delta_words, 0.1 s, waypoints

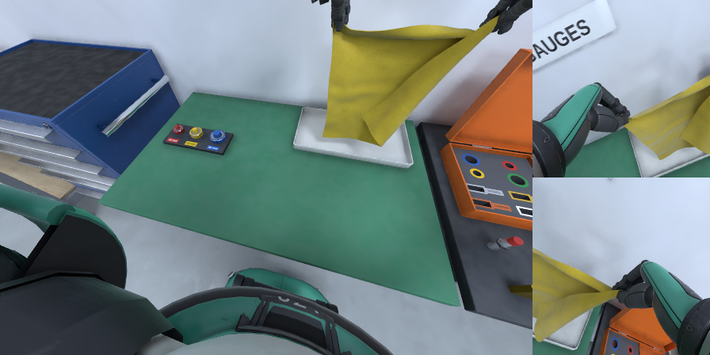R 387 121 382, 8 95 29, 26 -30 92, 0, tips 15 47 123, 25 53 127, 5 37 120, -10 43 56, -22 42 51. L 141 125 452, 36 91 19, -26 29 -92, 0, tips 15 -40 125, 23 -48 125, 5 -47 126, -10 -43 56, -22 -42 51. Base. Head 16 49. Camera 467, -3 83 55, 100 4 0

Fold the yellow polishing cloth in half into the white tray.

R right 2 away 6 tipaway 3 ccw 2 tipleft 1 open 1t501511495i496487495m500502502r500500500l501499501 L right 1 away 6 cw 1 open 1t502481493i497509496m500509496r500500500l500500500 B500499500 E499500
